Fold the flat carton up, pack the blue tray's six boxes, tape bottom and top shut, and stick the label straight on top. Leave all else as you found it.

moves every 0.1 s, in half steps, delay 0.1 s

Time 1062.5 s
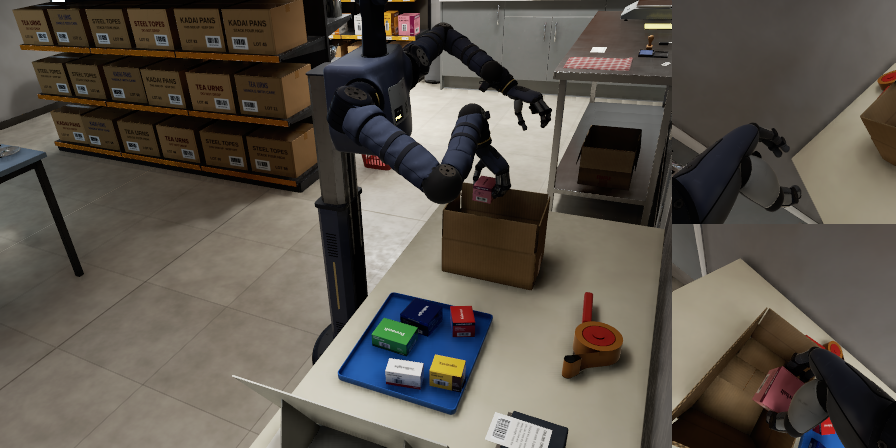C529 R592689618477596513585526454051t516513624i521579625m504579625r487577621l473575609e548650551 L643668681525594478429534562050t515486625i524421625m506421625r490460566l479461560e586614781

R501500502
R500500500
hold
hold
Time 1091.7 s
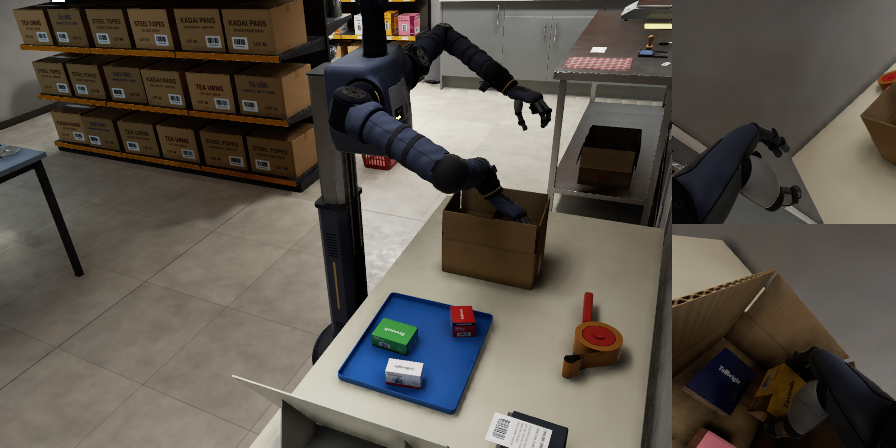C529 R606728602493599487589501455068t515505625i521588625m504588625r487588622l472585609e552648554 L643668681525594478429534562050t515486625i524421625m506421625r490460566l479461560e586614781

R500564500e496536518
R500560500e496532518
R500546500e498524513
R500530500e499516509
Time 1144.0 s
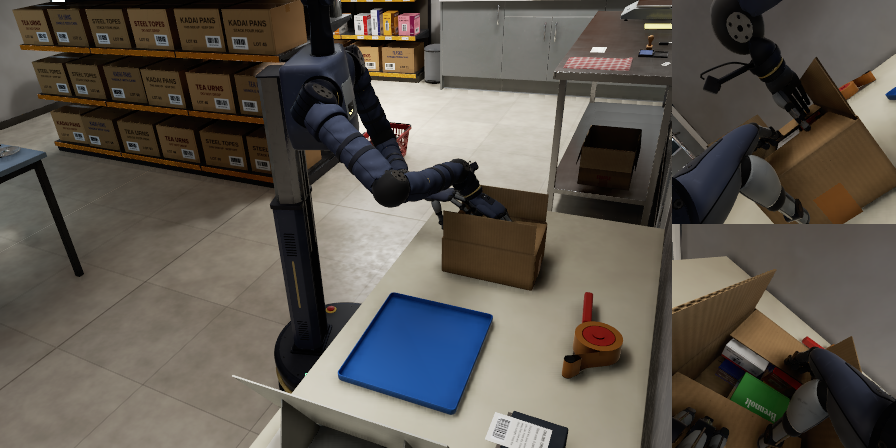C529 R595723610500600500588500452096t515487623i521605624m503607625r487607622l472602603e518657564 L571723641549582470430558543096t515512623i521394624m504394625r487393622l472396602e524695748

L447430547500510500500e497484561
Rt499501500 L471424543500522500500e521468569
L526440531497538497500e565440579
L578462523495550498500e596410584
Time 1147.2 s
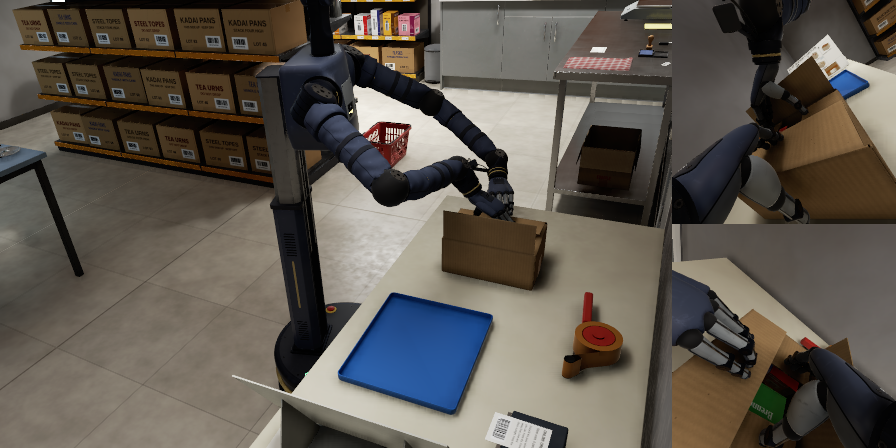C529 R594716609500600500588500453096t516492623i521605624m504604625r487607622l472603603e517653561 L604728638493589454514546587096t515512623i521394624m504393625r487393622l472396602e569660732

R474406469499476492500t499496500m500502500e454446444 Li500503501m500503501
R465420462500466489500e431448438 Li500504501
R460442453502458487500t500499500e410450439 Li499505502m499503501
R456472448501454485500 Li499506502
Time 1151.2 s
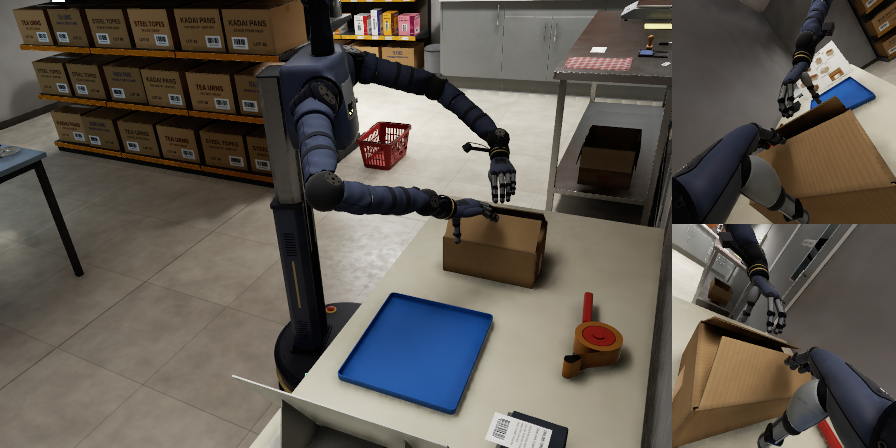C529 R577707595534593516583462541096t515488623i521603625m504606626r487607622l472604603e476638541 L606708640493589455514545588096t515512623i522401626m504394625r487393622l472396602e574645743

R489482483 L501482504
Ri500503499
L502500499i500499500
hold
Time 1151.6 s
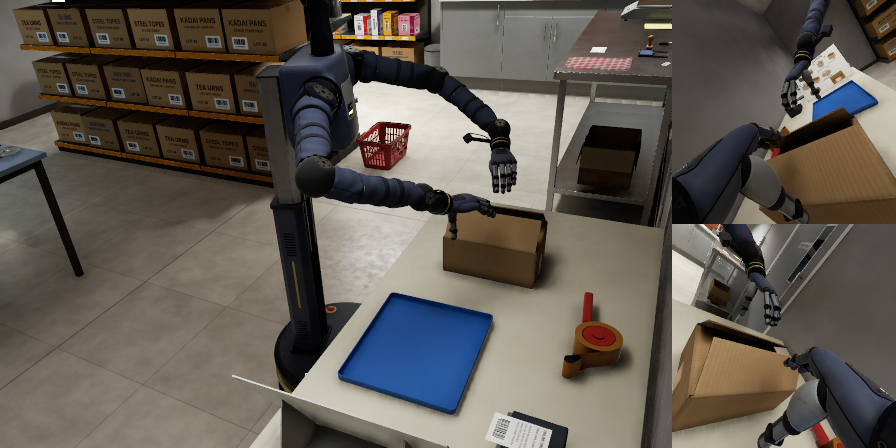C529 R574703591534593516583462541096t515488623i521603625m504606626r487607622l472604603e474634540 L606704641493589455514545588096t515512623i521395624m504393625r487393622l472396602e575643744

hold
hold
R499500503
hold
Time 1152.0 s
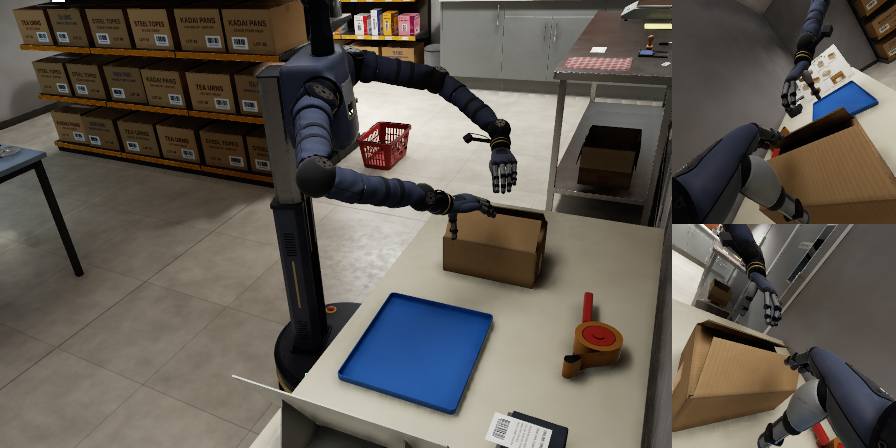C529 R574703591534593516583462541096t515488623i521605624m504606626r487607622l472604603e474634540 L606704641493589455514545588096t515512623i521394624m504393625r487393622l472396602e575643744

hold
L498500501
hold
R501488502 L500490500
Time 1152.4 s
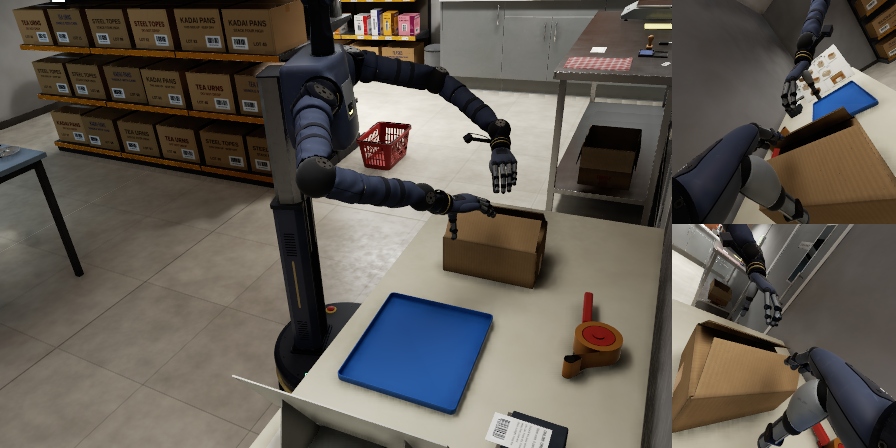C529 R574703591534593517583462541096t515488623i521605624m504606626r487607622l472604603e474634540 L606704641493589455514545588096t515512623i521394624m504393625r487393622l472396602e575643744

R501458502 L500460500
R500430500 L501430502
R498420501 L499418503
R496430501 L498428501
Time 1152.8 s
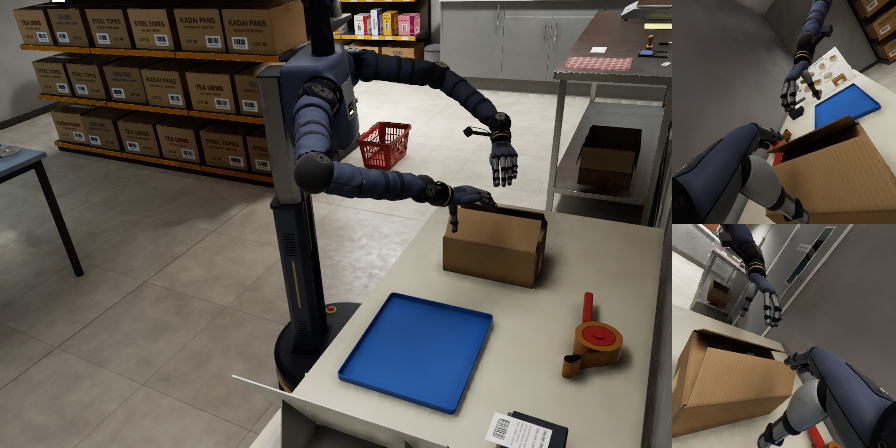C529 R575692591534593516583462541096t515488623i521605624m504606626r487607622l472604603e472628539 L606694641493589455514545588096t515512623i521394624m504393625r487393622l472396602e576635747

R498460501 L497460499
L500490500
hold
hold
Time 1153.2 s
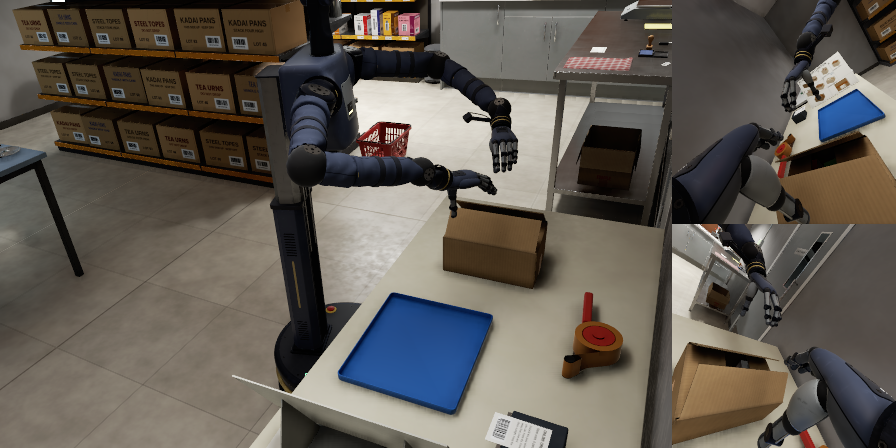C529 R574685592534593516583462541096t515488623i521605624m504606626r487607622l472604603e471626539 L605686641493589455514545588096t515512623i521394624m504393625r487393622l472396602e577632748

hold
hold
B496500494
B489500482
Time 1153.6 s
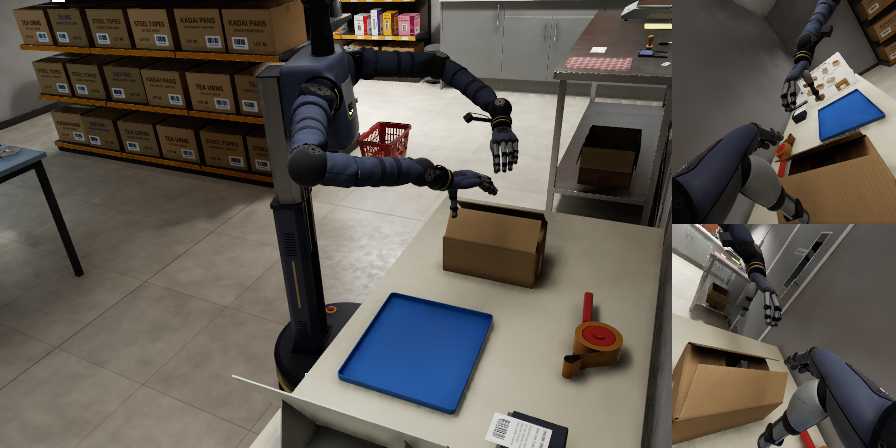C529 R574685591534593516583462541096t515488623i521605624m504606626r487607622l472604603e469626539 L606686641493589455514545588096t515512623i521394624m504393625r487393622l472396602e577632747

L497498499 B479501465
R490496497 B470501451
L488494496 B463502441
B459502435
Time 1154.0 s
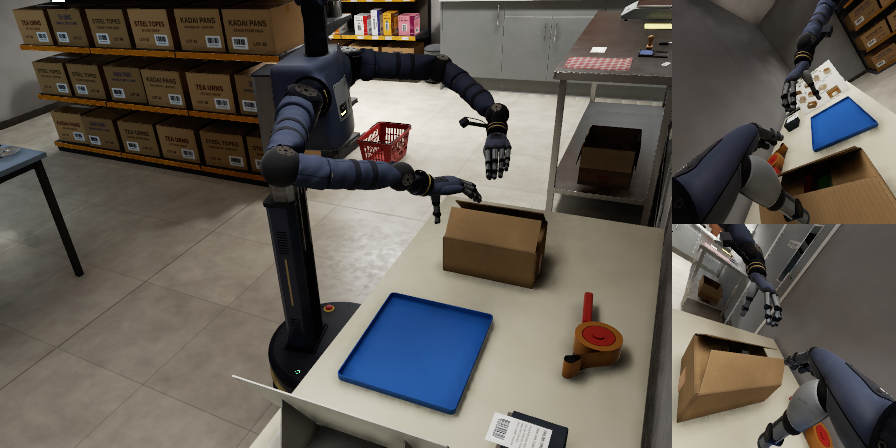C529 R554686582535593512587463531096t515488623i521605624m504606626r487607622l472604603e438626543 L591687627487589456524546586096t515512623i521394624m504393625r487393622l472396602e573632735

B457502432
B459502435
B463502441
B470501452
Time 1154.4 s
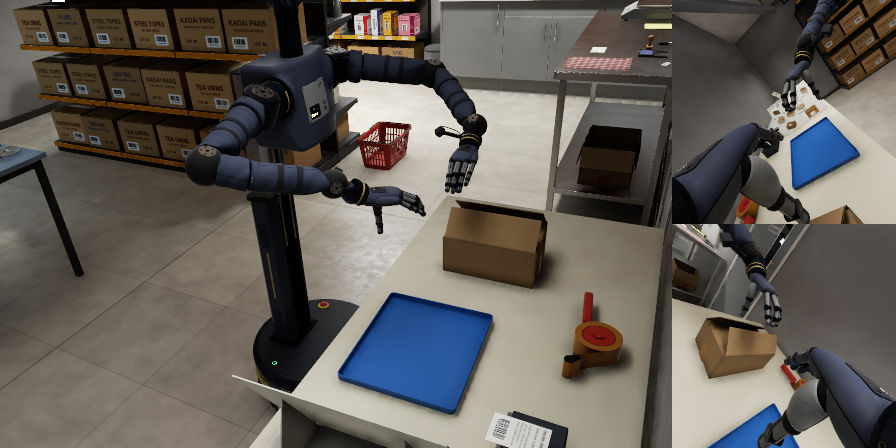C529 R519685573537593506591462515096t515488623i521605624m504606626r487607622l472604603e405626553 L563686611480589459539545580096t515512623i521394624m504393625r487393622l472396602e567632722

B479501467
B489500482
L509504501 B499500492
R511502500 B509500489
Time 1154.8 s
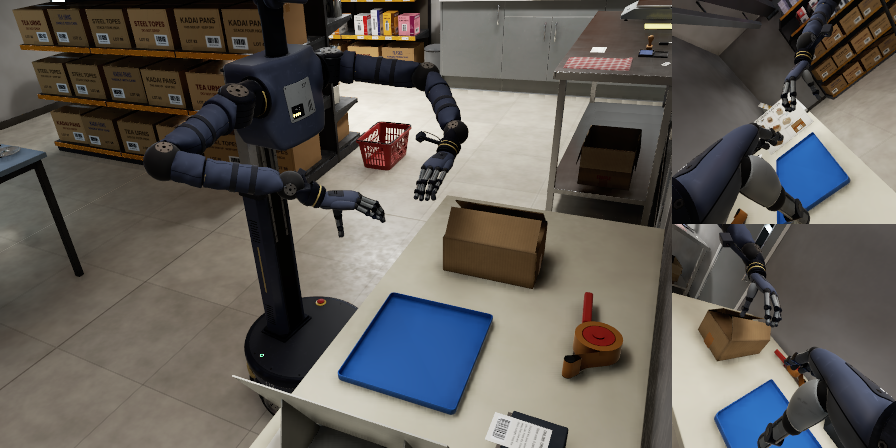C529 R497685571538592502592462505096t515488623i521605624m504606626r487607622l472604603e382626564 L545686604476589462547545576096t515512623i521394624m504393625r487393622l472396602e562632714

L506502500 B518500476
R501502496 L501502496 B525499463
L497502492 B532499452
B539498444
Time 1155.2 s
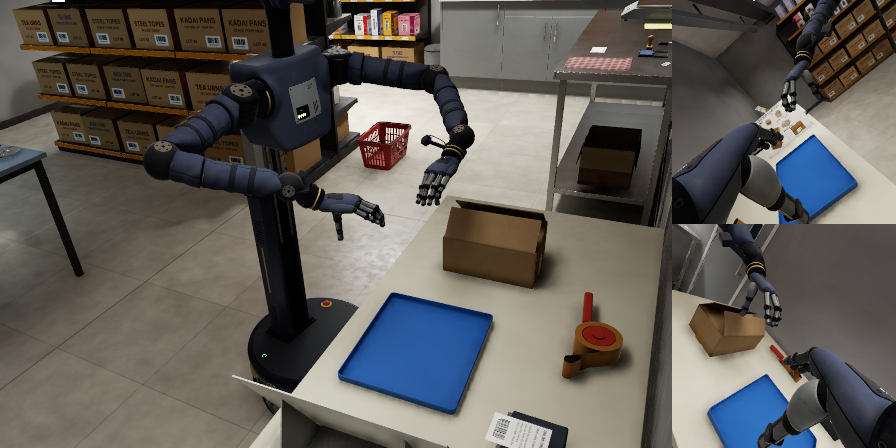C529 R496685564538593499593462499096t515488623i521605624m504606626r487607622l472604603e380626563 L547686594473589463552546572096t515512623i521394624m504393625r487393622l472396602e568632702

B545497436
R501502497 L501502497 B549497430
B552497427
B554496424
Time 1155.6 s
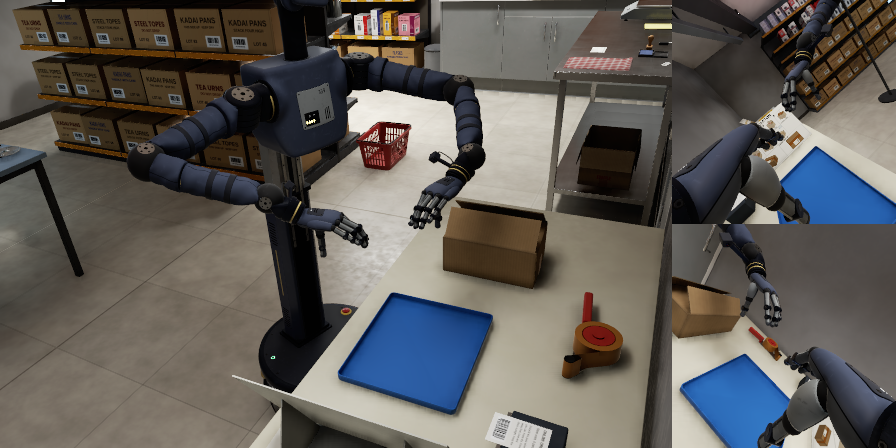C529 R483685539537593491590462480096t515488623i521605624m504606626r487607622l472604603e367626564 L538686558466589470566546560096t515512623i521394624m504393625r487393622l472396602e584632653

B555496421
B555496423
B553496426
B550496430
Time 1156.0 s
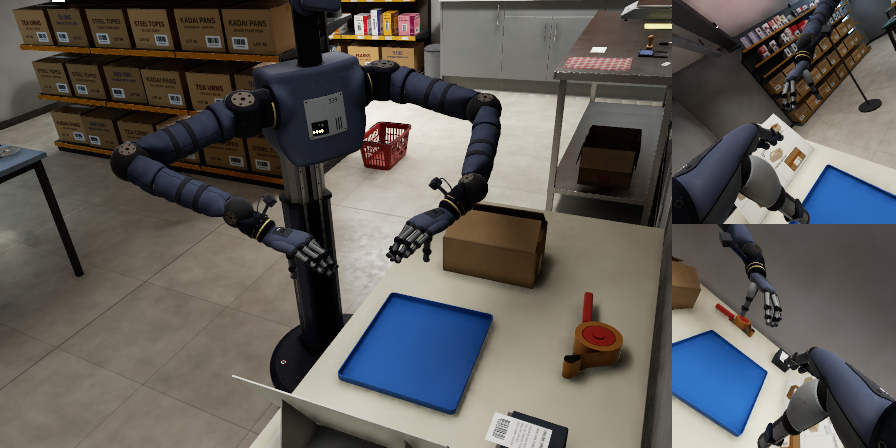C529 R462685516534593483583462459096t515488623i521605624m504606626r487607622l472604603e356626567 L521686521460589478578545543096t515512623i521394624m504393625r487393622l472396602e588632603

B546497437
B540498445
B534498453
R501498504 L501498504 B527498462
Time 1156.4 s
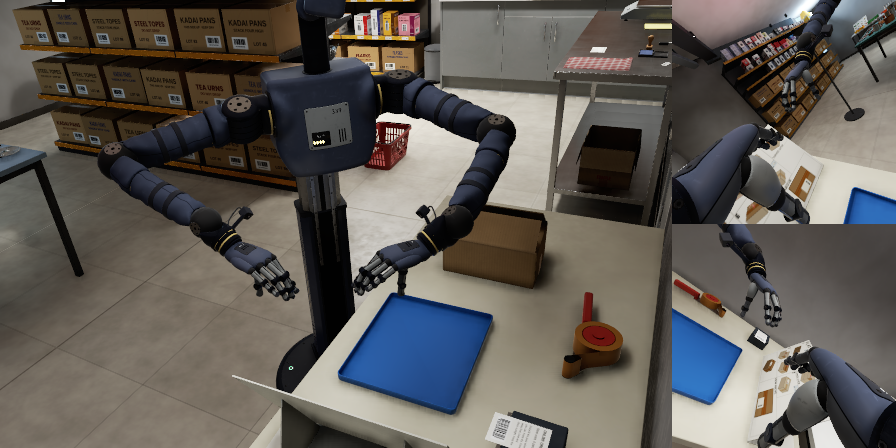C529 R443685501530593477574462444096t515488623i521605624m504606626r487607622l472604603e349626571 L501687495457589486585545528096t515512623i521394624m504393625r487393622l472396602e583632566

B519499474
B510499487
R504496505 L504496505 B503499498
R504496505 B500499506
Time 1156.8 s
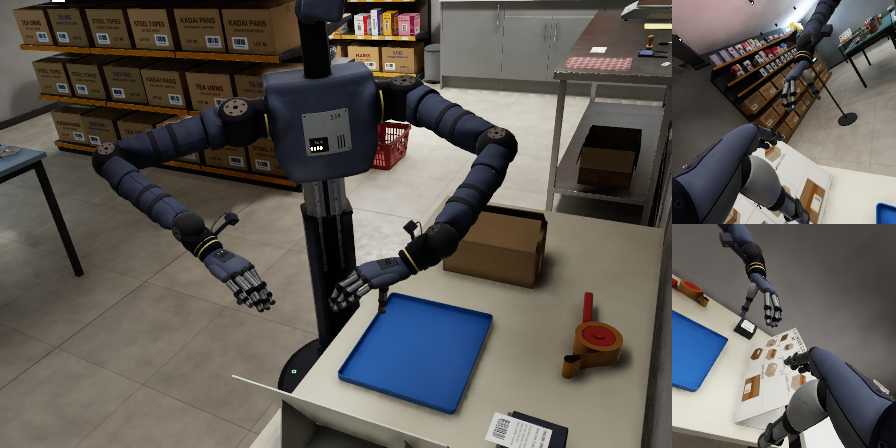C529 R436686496529593476570462439096t515488623i521605624m504606626r487607622l472604603e347626572 L493687487456589489586545522096t515512623i521394624m504393625r487393622l472396602e581632556

B500499513
B501499519
L501502497 B501499527
R503502497 L504502499 B502499535
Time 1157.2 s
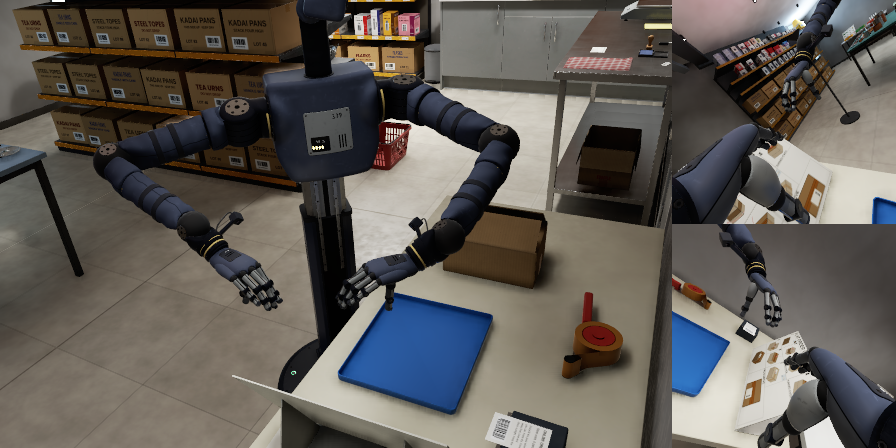C529 R442685495530593476573462443096t515488623i521605624m504606626r487607622l472604603e350626565 L500686488457589487585545526096t515512623i521394624m504393625r487393622l472396602e585632562

B502499542
B503499548
B503499553
B504500559
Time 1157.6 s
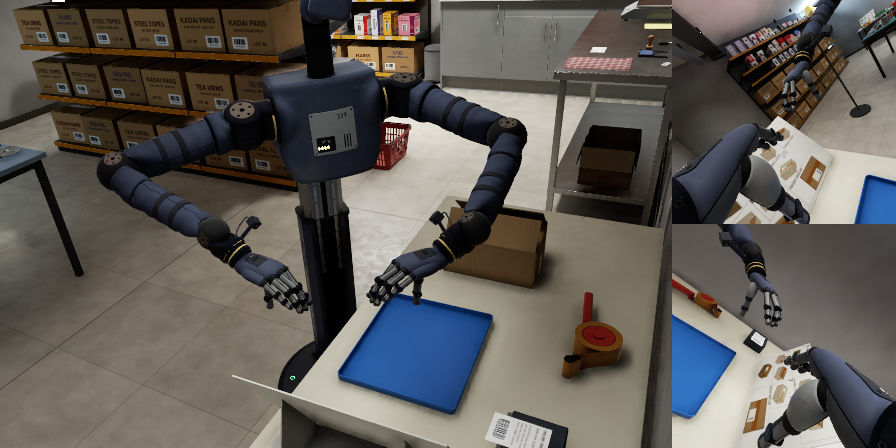C529 R460685491532593480580462453096t515488623i521605624m504606626r487607622l472604603e361627546 L519686492459589481581545536096t515512623i521394624m504393625r487393622l472396602e594632577

L502500499 B504500565
B504500569
R503498501 B504500573
R503498503500498500500 B504500577
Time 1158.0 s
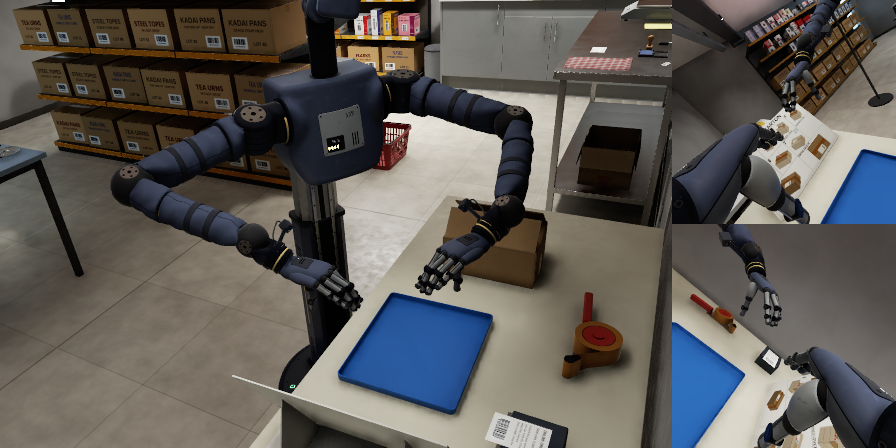C529 R488685489535593487587462469096t515488623i521605624m504606626r487607622l472604603e381627524 L546686501463589474573545552096t515512623i521394624m504393625r487393622l472396602e603632600

B505500580
B505500582
B505500585
L501500502 B505500586
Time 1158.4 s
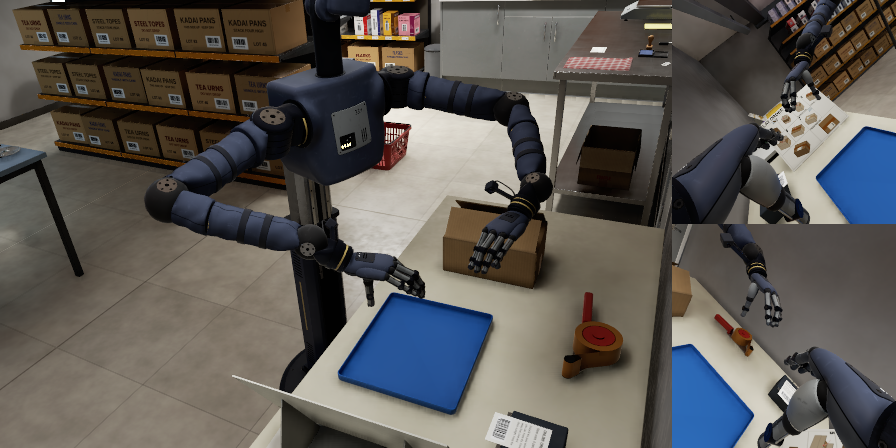C529 R522685495537593497592462491096t515488623i521605624m504606626r487607622l472604603e410627502 L575686520470589466558545568096t515512623i521394624m504393625r487393622l472396602e606632630

B505500586
B505500586
B506500585
B506499583
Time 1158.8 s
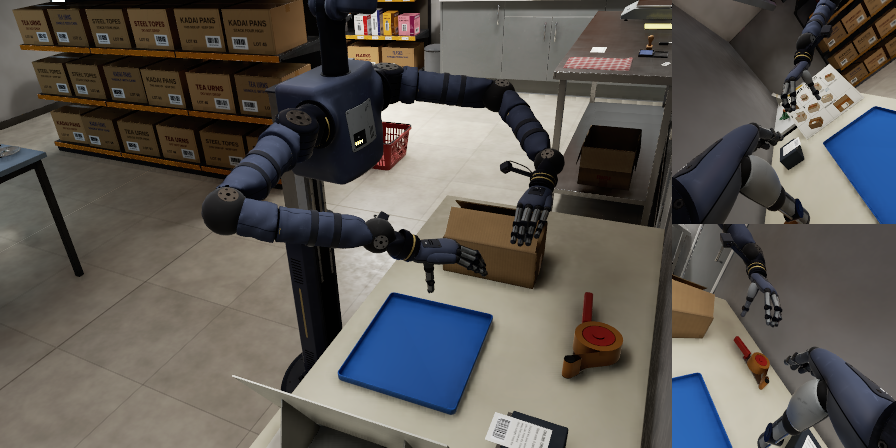C529 R556685509537593506591462515096t515488623i521605624m504606626r487607622l472604603e445627488 L600686547480589459539545580096t515512623i521394624m504393625r487393622l472396602e603632662

B505499581
B504499579
B505499576
B505499571
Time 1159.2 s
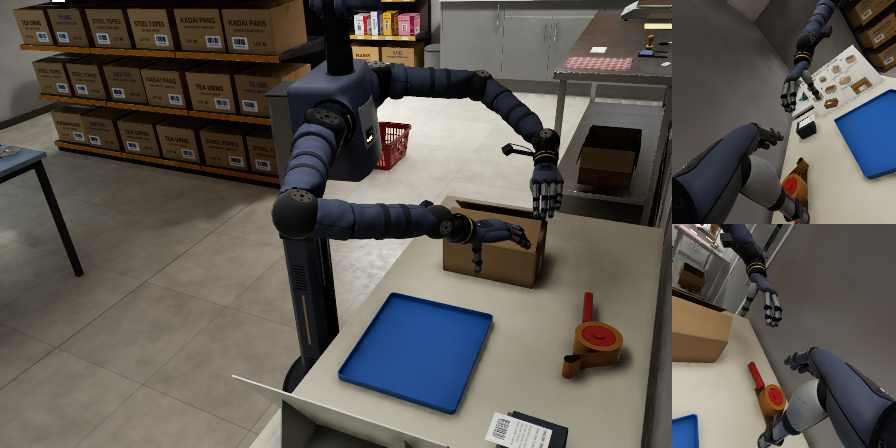C529 R582685530535593515585462536096t515488623i521605624m504606626r487607622l472604603e480627483 L617686577490589456519545587096t515512623i521394624m504393625r487393622l472396602e593632689

L499500498 B504499567
R499500498 B504499562
B504499556
B503499550
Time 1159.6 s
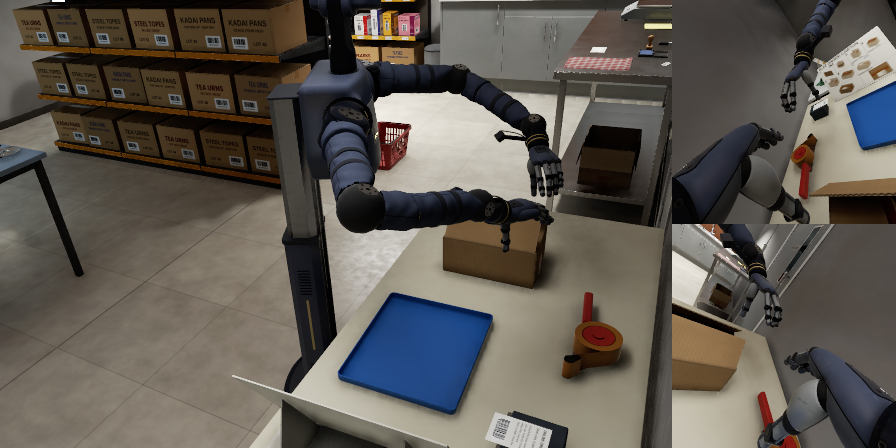C529 R600685551531593521577462552096t515488623i521605624m504606626r487607622l472604603e507626485 L624686604499589455502545589096t515512623i521394624m504393625r487393622l472396602e580632708

B503499543
B503499536
R499500496 L499500496 B502499529
R499500496500502500500 B502499522
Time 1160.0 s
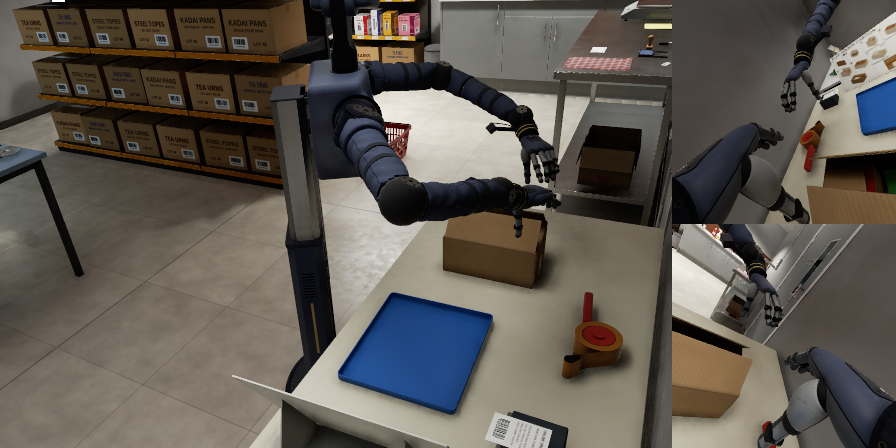C529 R609685566528593525570462561096t515488623i521605624m504606626r487607622l472604603e523626489 L627686622504589455491546589096t515512623i521394624m504393625r487393622l472396602e571632718

B502499514
L499498498 B501499508
R499500498
hold
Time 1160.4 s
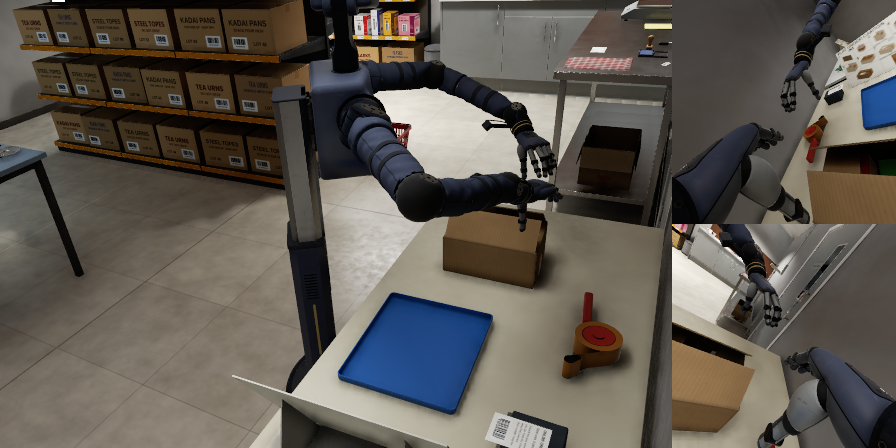C529 R612685571527593526568463563096t515488623i521605624m504606626r487607622l472604603e528626490 L627686627506589455487545588096t515512623i521394624m504393625r487393622l472396602e568632721

hold
hold
hold
hold
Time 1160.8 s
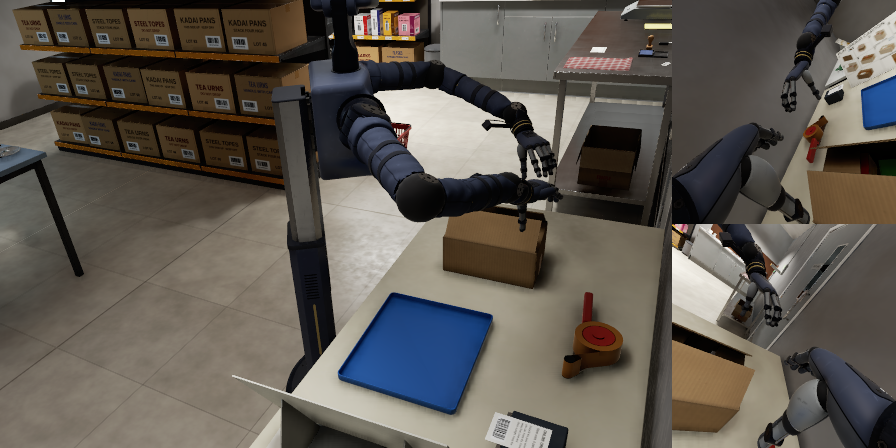C529 R611685570528593526568462563096t515488623i521605624m504606626r487607622l472604603e527626490 L627686627506589455488545588096t515512623i521394624m504393625r487393622l472396602e569632721

hold
B500500500
Rr500498500
Ri501501500m501501500r500475500l501491504
Ri502501500r501445483l504462504
Rm502500500r502442458l507440482
